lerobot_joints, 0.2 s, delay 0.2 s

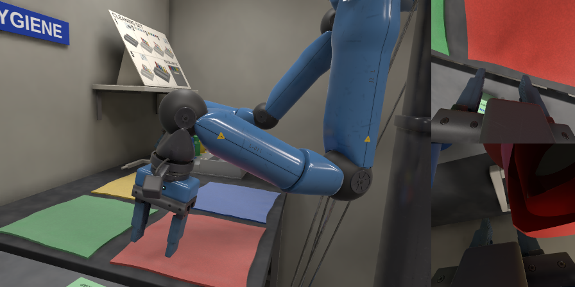R joints 11 30 70 7 -63 169, 740 -315 87, 61 -1 -80, 1 100 0, 39. L joints 32 -7 122 6 -105 -120, 378 375 63, 21 1 -98, -98 0 -21, 56. Torso joints 677. Base. Camera 149 786 312, 29 -94 -17, -95 -31 4
{"right_j1.pos": 10.6, "right_j2.pos": 30.3, "right_j3.pos": 69.7, "right_j4.pos": 6.8, "right_j5.pos": -63.2, "right_j6.pos": 168.6, "right_grip.pos": 42, "left_j1.pos": 32.1, "left_j2.pos": -6.5, "left_j3.pos": 122.5, "left_j4.pos": 6.3, "left_j5.pos": -105.5, "left_j6.pos": -119.6, "left_grip.pos": 60, "t1.pos": 676.8, "forward.pos": 0.0, "left.pos": 0.0, "turn_left.pos": 0.0}

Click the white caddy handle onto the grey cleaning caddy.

{"right_j1.pos": 10.0, "right_j2.pos": 37.3, "right_j3.pos": 54.6, "right_j4.pos": 5.7, "right_j5.pos": -59.8, "right_j6.pos": 169.4, "right_grip.pos": 42, "left_j1.pos": 32.2, "left_j2.pos": -6.6, "left_j3.pos": 122.5, "left_j4.pos": 6.3, "left_j5.pos": -105.5, "left_j6.pos": -119.7, "left_grip.pos": 60, "t1.pos": 676.8, "forward.pos": 0.0, "left.pos": -0.1, "turn_left.pos": 0.0}
